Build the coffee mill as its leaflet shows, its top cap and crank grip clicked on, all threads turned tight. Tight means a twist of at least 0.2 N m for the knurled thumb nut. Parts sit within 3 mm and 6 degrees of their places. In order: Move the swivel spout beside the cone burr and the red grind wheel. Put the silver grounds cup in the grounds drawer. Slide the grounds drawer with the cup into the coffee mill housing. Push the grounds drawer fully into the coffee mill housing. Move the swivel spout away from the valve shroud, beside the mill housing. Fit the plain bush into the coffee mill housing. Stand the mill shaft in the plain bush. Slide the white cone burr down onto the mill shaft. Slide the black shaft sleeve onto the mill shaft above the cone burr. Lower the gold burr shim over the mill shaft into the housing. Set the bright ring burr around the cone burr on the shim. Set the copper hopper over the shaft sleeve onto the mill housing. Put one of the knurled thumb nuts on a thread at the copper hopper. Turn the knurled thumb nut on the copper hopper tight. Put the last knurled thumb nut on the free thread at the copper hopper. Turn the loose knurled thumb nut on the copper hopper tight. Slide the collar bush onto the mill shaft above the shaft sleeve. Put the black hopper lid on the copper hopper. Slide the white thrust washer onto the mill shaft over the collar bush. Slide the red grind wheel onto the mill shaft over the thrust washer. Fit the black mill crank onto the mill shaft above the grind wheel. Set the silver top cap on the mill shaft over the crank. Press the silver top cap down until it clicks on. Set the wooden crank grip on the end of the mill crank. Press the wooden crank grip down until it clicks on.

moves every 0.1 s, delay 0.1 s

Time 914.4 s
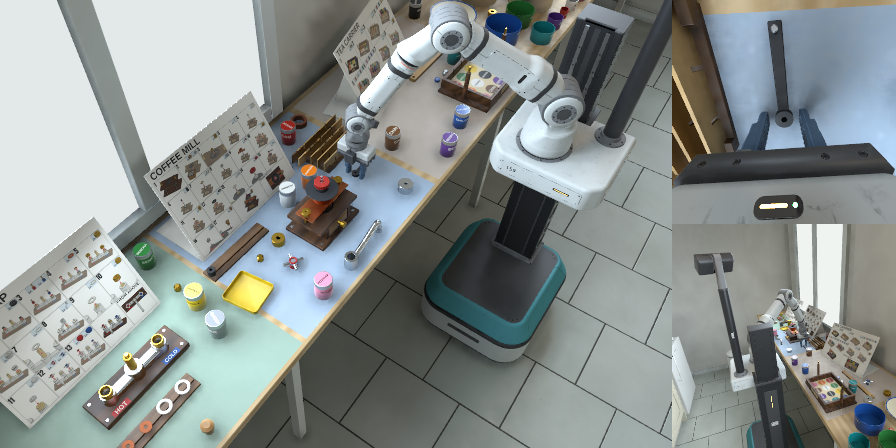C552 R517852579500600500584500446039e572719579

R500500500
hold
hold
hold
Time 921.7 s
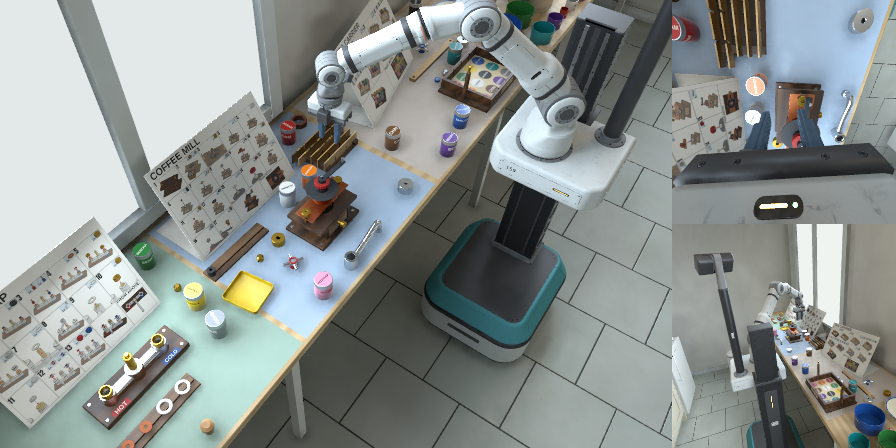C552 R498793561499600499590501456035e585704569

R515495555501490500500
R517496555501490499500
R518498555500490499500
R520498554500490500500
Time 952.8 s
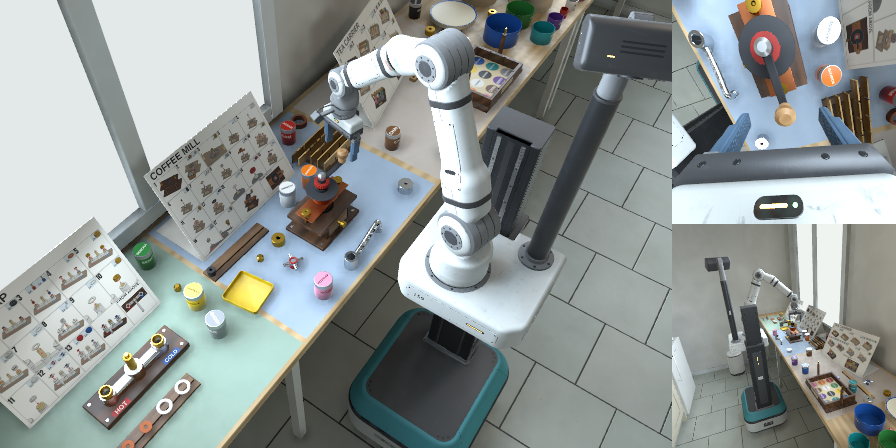C552 R504797550496600497438500579091e554681497

R497500496500520499500
R497500496501520499500
R497500496500519499500
R498500496500519499500
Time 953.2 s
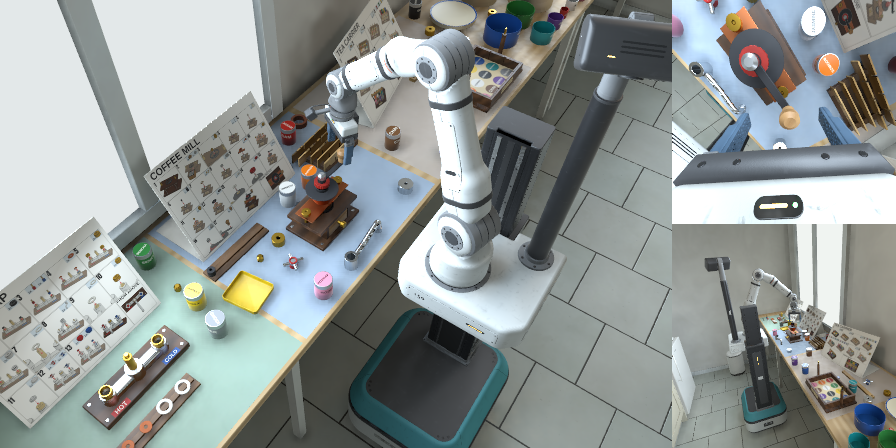C552 R503797549496600499463500593091e554681495

R498500496500519499500
R497500496500519499500
R497499496500519499500
R497499496500519499500
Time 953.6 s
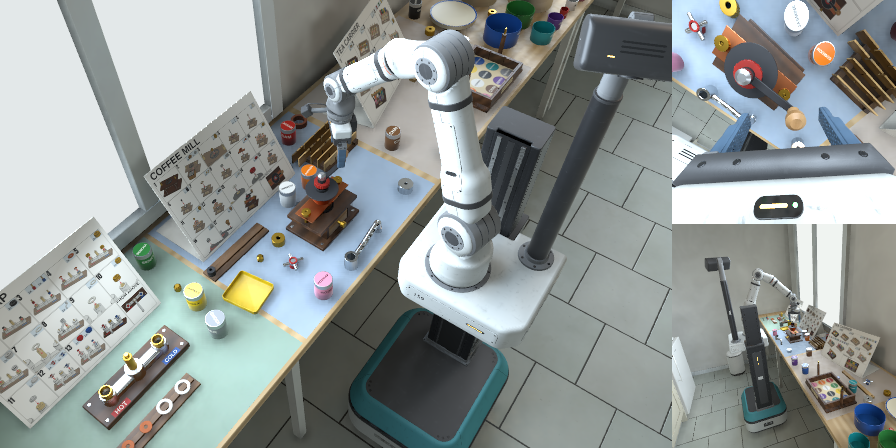C552 R502797547497600499486500599091e553681495

R497499496500519499500
R497500496500519499500
R497500496500519499500
R497500495500520499500
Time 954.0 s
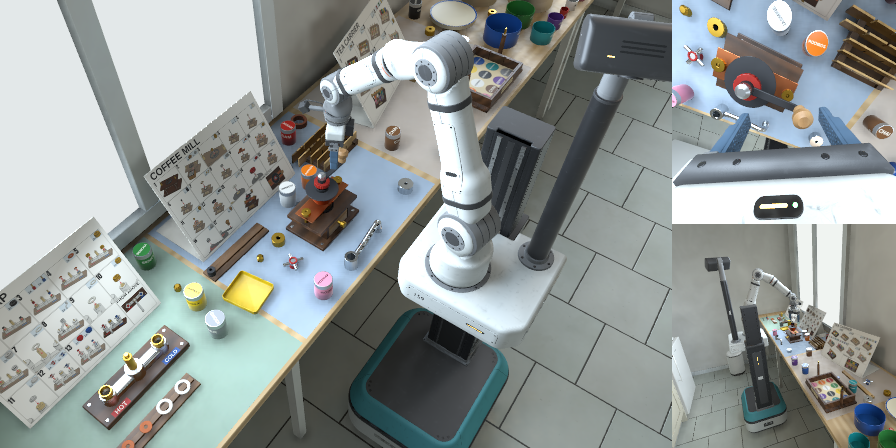C552 R501797545498600500517500599091e553681494

R497499495500520499500
R497499496499519499500
R497500496499518500500
R498502497500516500500
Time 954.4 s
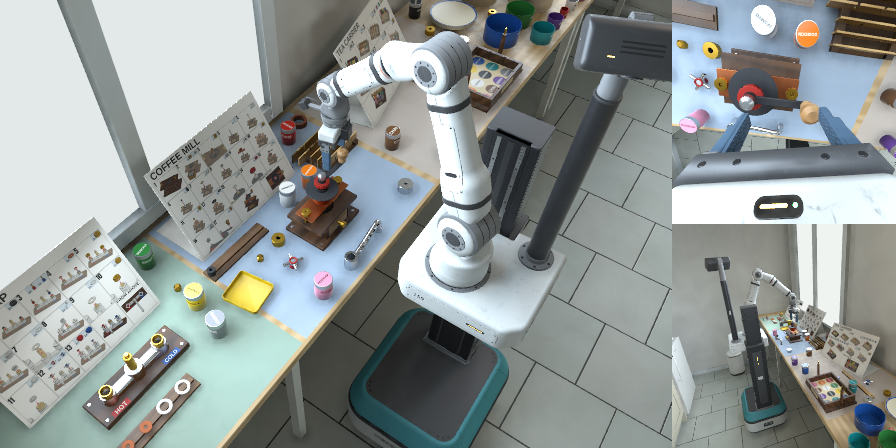C552 R500797544500600500541500591091e552681493

R499505497500513499500
R499510498500508499500
R499515499
R500515500499500501500
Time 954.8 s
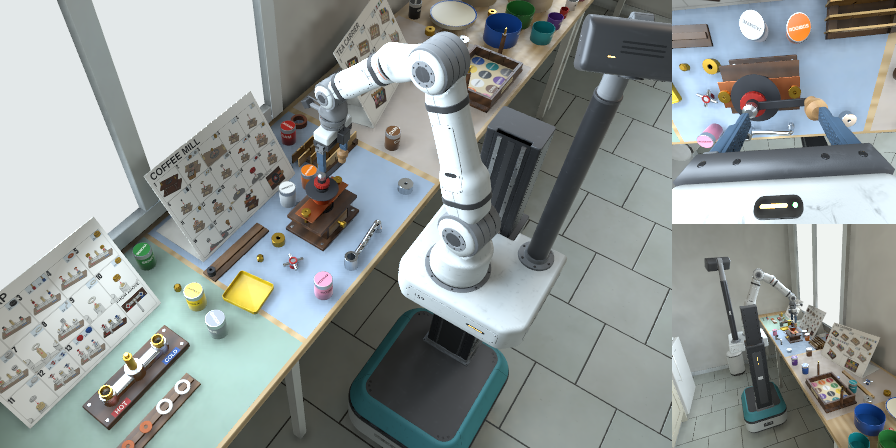C552 R499799543500600500557500582091e551681494

R500513499498500502500
R500515499494500504500
R499517499491500505500
R499518498491500505500
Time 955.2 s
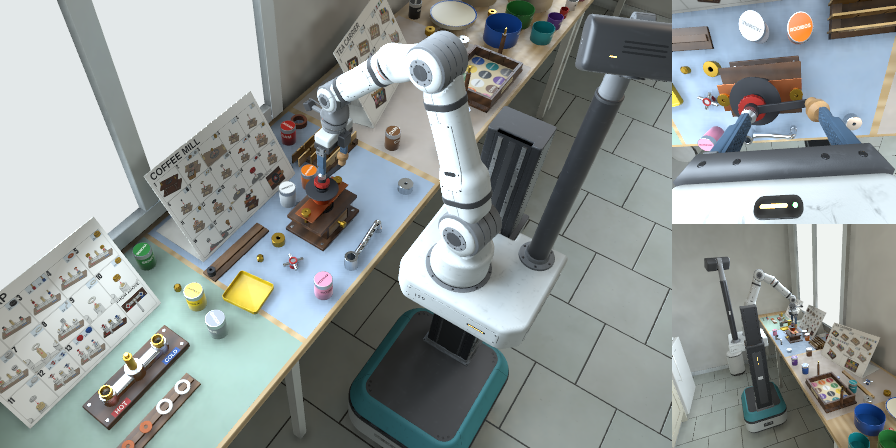C552 R499802543496600495557506582092e550683497

R498518497493500504500
R498517497495500503500
hold
hold
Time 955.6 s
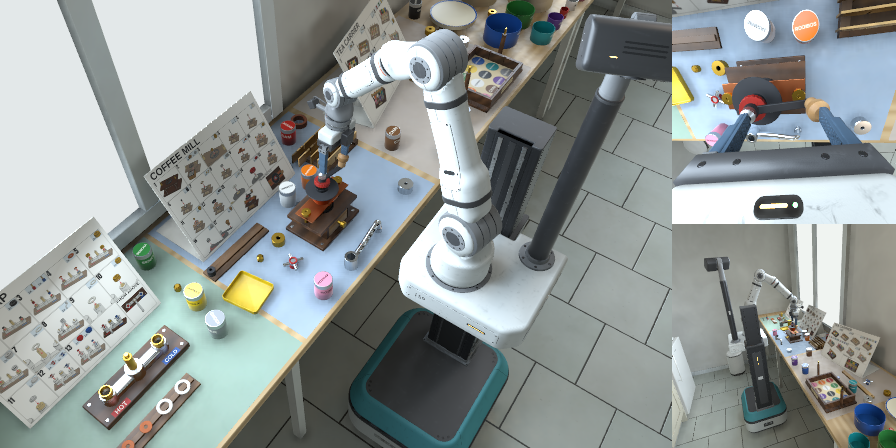C552 R500803543492599491557512581092e550683498

R497516496498500500500
R497515496500500498500
R498515496504500495500
R498513496509500492500
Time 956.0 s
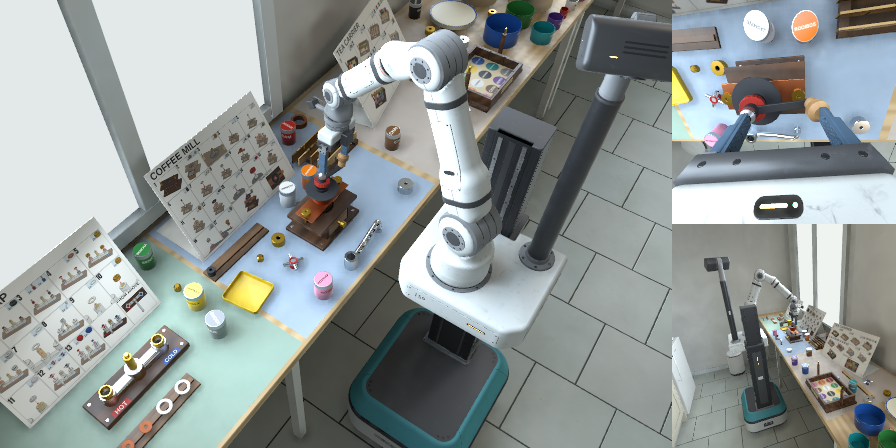C552 R500802543494599492557510582092e550683498

R498513496512500490500
R498513496513500490500
R499513498511500491500
R500514499509500492500
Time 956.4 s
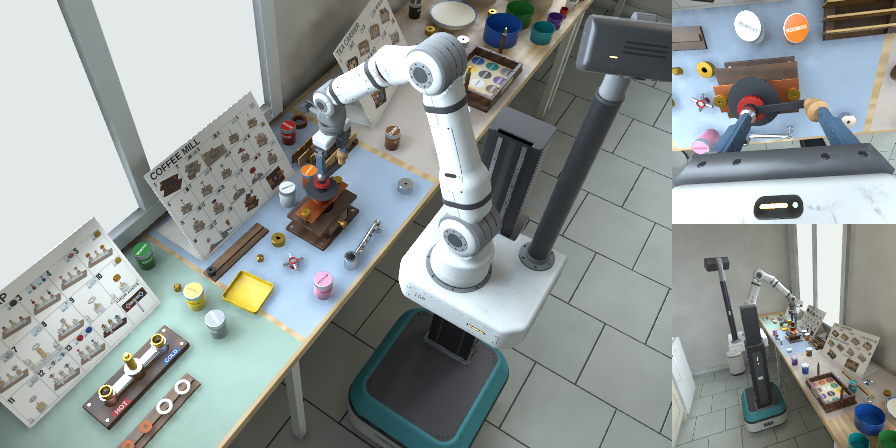C552 R499801542503600507557492582090e549682493

hold
hold
hold
R502511501
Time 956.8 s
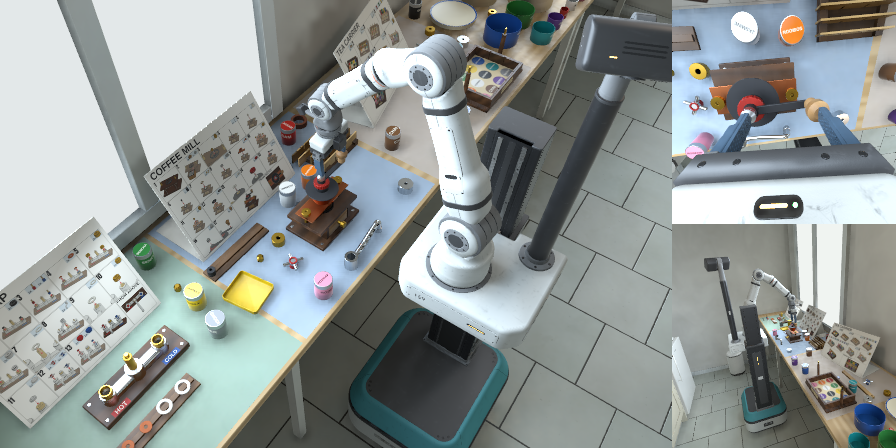C552 R498800542505599510557489581090e549682492

R502505501
R502498501503500497500
R502491501500500499500
R502483501495500503500
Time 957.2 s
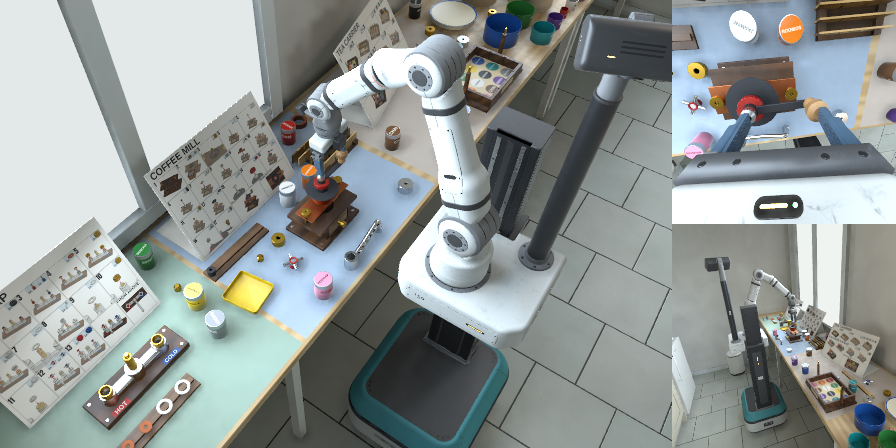C552 R498800542507599511557487581091e549682491

R503476501491500506500
R508467497492500506500
R516459490
R526459481499500501500
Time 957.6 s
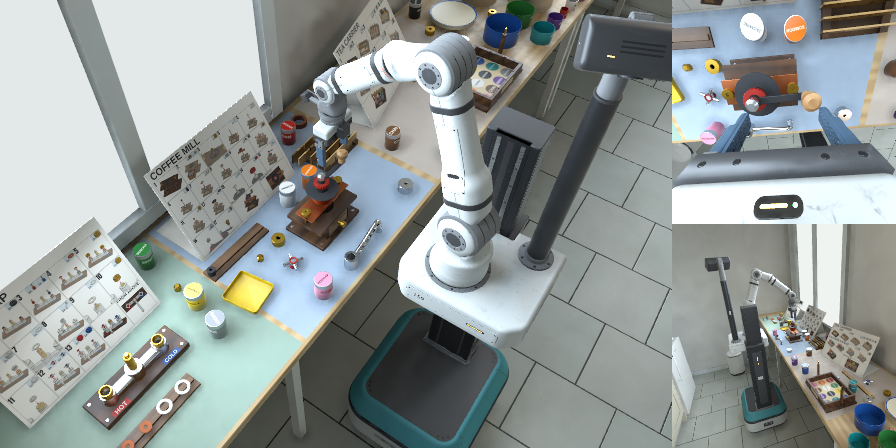C552 R501788541500600500558500582091e559678486

R531466476
R527477481
R518486487
R508494494
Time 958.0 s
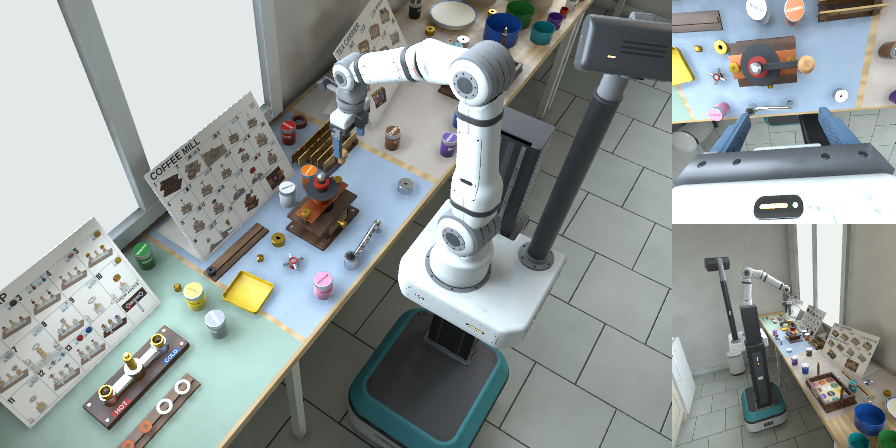C552 R512776533500600500558500582091e571674475

R502498498
hold
hold
hold
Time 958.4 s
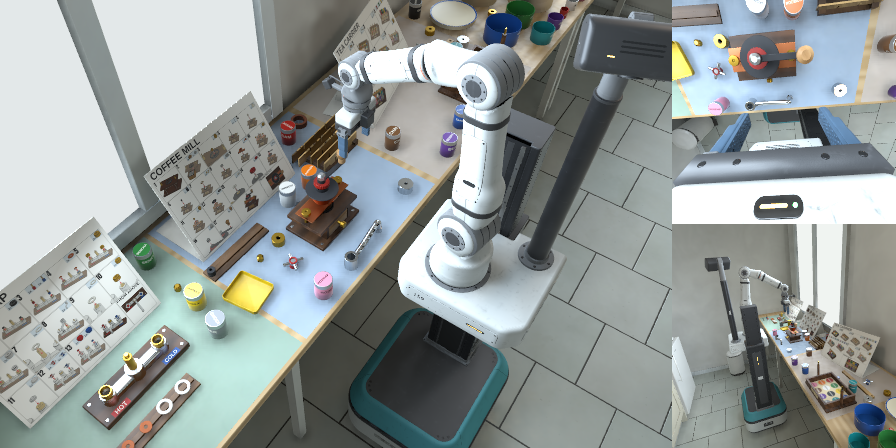C552 R513775532500600500558500582091e572674474

hold
hold
hold
hold
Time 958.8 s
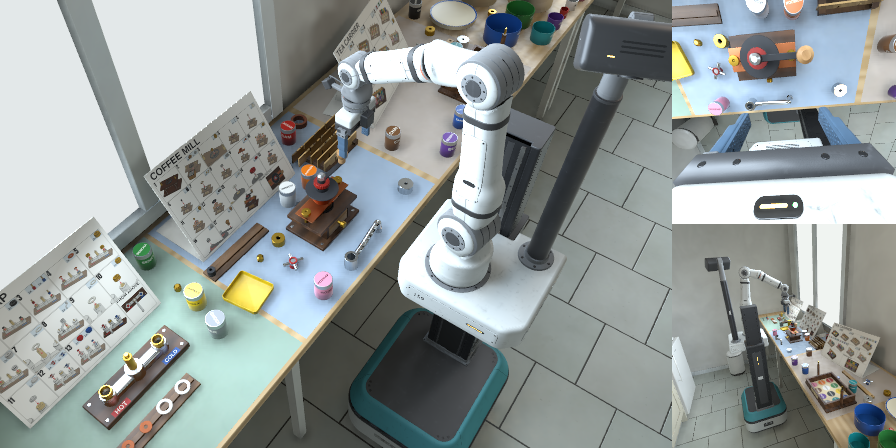C552 R513775532500600500558500582091e572674474

hold
hold
hold
hold
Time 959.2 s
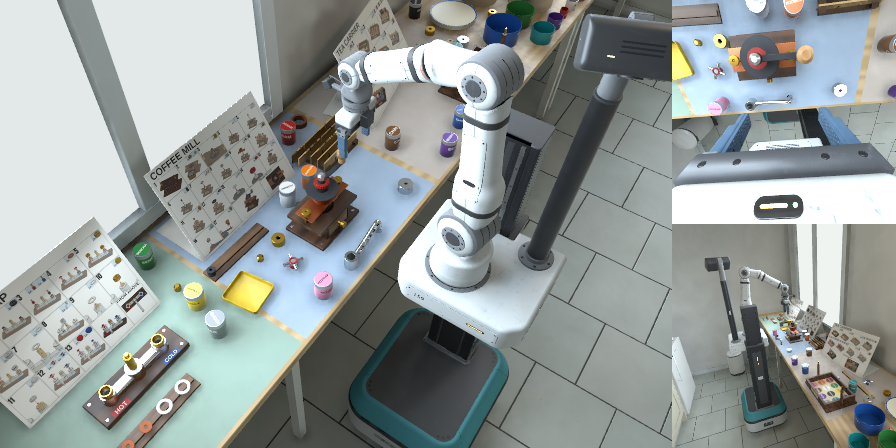C552 R513775532500600500558500582091e572674474

done
